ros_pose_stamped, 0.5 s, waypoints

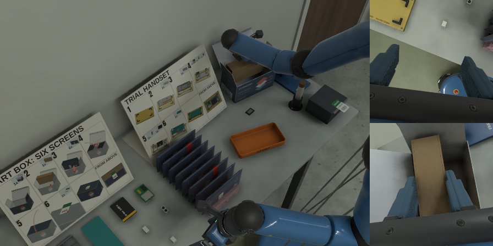R 471 -551 153, -35 -53 -77, -77 63 -9, 44. L 419 291 230, 47 0 -88, -26 -96 -14, 94. Base. Camera 311 774 1390, 20 -58 -79, -94 -33 0
right_pose: {position: {x: 0.4715, y: -0.5512, z: 0.1529}, orientation: {x: 0.388, y: -0.857, z: 0.182, w: 0.287}}
right_gripper: {position: 0.0439}
left_pose: {position: {x: 0.4195, y: 0.2915, z: 0.2296}, orientation: {x: -0.959, y: 0.144, z: -0.241, w: 0.037}}
left_gripper: {position: 0.0940}
base: {forward: 0.0000, left: 0.0000, turn_left: 0.000}

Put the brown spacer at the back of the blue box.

right_pose: {position: {x: 0.4730, y: -0.5498, z: 0.1079}, orientation: {x: 0.373, y: -0.859, z: 0.218, w: 0.274}}
right_gripper: {position: 0.0428}
left_pose: {position: {x: 0.4188, y: 0.2922, z: 0.2298}, orientation: {x: -0.959, y: 0.144, z: -0.242, w: 0.037}}
base: {forward: -0.0001, left: -0.0001, turn_left: 0.000}
